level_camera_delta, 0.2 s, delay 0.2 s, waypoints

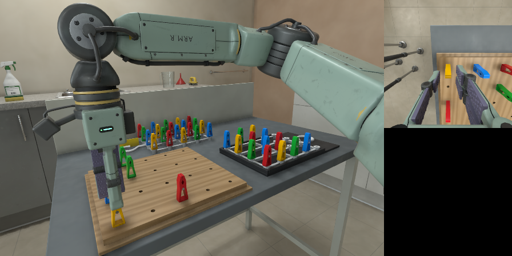R -143 195 310, 0 100 0, -50 0 86, 34. Camera 281, -1 27 96, 100 4 0

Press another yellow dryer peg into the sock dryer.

R500523500501500500473
